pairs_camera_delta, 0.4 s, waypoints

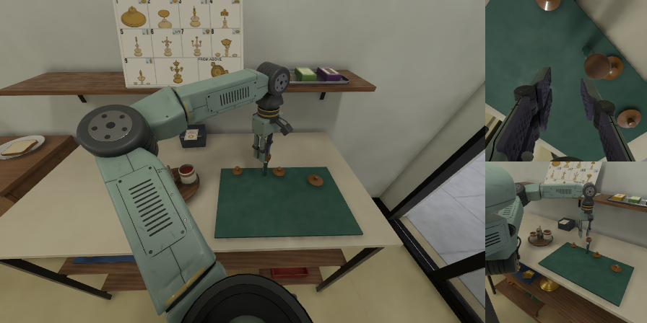R 74 -32 605, -1 74 68, 71 -47 52, 33. Base. Camera 553, 0 -73 -68

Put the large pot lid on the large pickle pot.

position x=+150 y=+4 z=+4 rotation rx=+0.1 ry=+0.2 rz=-0.2
